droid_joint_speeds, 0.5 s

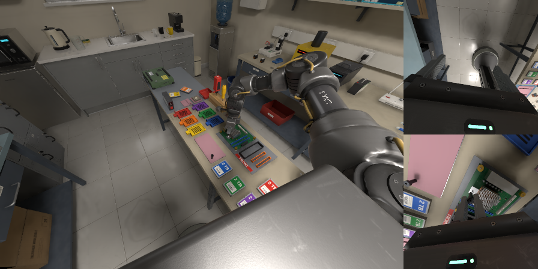R joints 94 41 -126 83 -58 7 -96, 554 -390 97, 0 0 -100, 77 -64 0, 15. L joints -30 139 34 102 -73 38 136, 477 415 437, 0 0 -100, 0 -100 0, 110. Torso joints 870. Base. Camera 120 -31 701, 59 -25 -77, -39 -92 0

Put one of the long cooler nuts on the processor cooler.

[-0.05, 0.01, 0.05, -0.05, -0.02, -0.01, -0.12, 0.92, 0.01, 0.01, 0.00, 0.00, -0.01, 0.01, 0.00, 0.00, -0.005, 0.000, 0.000, 0.000]
